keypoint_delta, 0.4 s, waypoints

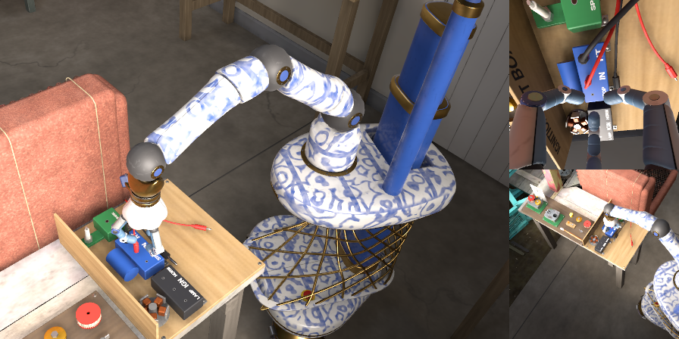R -137 974 744, -5 100 1, 99 5 10, 31, tips 0 -23 133, 20 12 132, -21 12 132. Camera 1787, 8 70 71, 99 -11 0

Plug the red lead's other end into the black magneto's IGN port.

R537462506516503490507499494t500500500i500500500m499501500
